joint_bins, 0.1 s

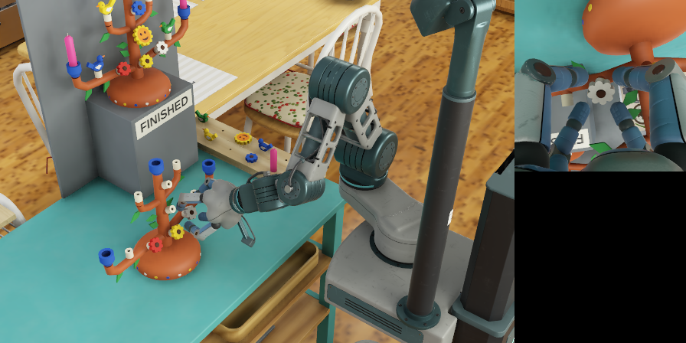R joints 22 -111 22 133 56 10 31, 492 228 950, 81 7 -58, 42 61 67, 45, tips 0 -32 157, 33 0 157, 0 32 157, -32 0 157. Torso joints 575. Base. Camera -417 1143 2072, 49 -62 -62, -79 -61 -1

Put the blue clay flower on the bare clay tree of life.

127 124 123 130 130 133 127 72 128 128 128 128 128 128 128 128 128 128 128 128 128 128 128 128
